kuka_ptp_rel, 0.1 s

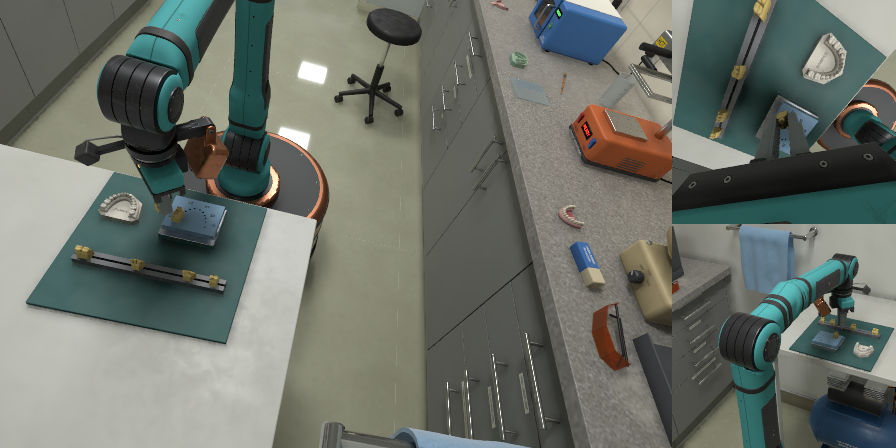R joints -18 -6 104 0 82 -134, 569 168 96, 0 0 -100, -46 -89 0, 13. Camera 879 528 673, -62 -12 -78, -45 87 22

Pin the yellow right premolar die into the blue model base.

PTP_REL {A1 -0.45, A2 -0.63, A3 0.63, A4 -0.10, A5 0.05, A6 -2.52}
GRIP(0.0)
